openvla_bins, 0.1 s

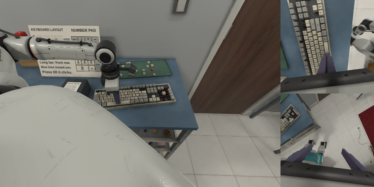R 311 68 37, 0 66 75, 75 50 -44, 128. L -112 36 556, 0 66 75, 13 74 -66, 3. Base. Head 41 49. Camera 1338, 0 -66 -75

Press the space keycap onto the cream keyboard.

128 128 128 128 128 128 255 128 129 129 128 128 128 13 128 128 128 128 128
